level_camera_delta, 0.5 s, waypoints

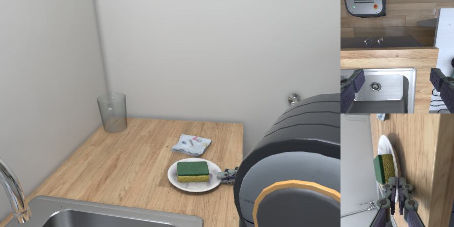R 131 526 706, -88 36 31, 34 93 -12, 3. L 66 311 104, 0 100 0, -24 0 -97, 106. Camera 546, -2 40 92, 100 6 0

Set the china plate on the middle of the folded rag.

R500464519500500499497 L500500501500500500500
